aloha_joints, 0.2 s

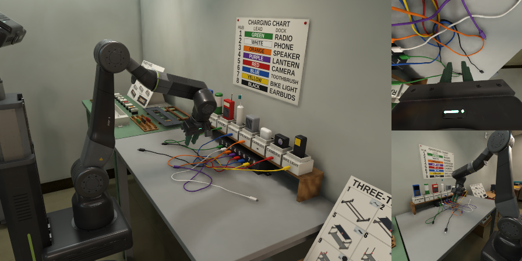R joints 1 22 85 29 78 -103, 487 40 98, -3 47 -88, -100 -8 0, 22. Torso joints 279. Base. Camera -68 -1038 610, 44 82 -36, 88 -47 1
[0.016, 0.380, 1.482, 0.501, 1.353, -1.793, 0.20, 0.279, 0.000, 0.000, 0.000]

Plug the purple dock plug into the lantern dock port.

[0.023, 0.406, 1.502, 0.455, 1.446, -2.074, 0.20, 0.279, 0.000, 0.000, 0.000]
